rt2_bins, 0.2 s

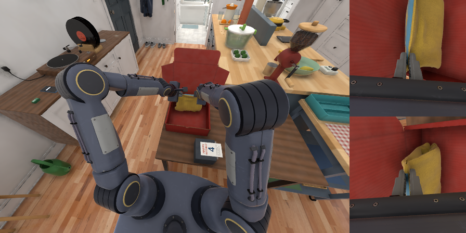R 617 -67 172, 66 0 -75, -75 1 -66, 7. L 617 59 175, 62 -35 -70, -75 0 -66, 5. Base. Camera 47 12 687, 60 9 -80, 15 -99 0

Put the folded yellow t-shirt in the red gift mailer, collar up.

0 117 128 122 127 132 128 243 117 128 122 129 133 128 255 128 128 128
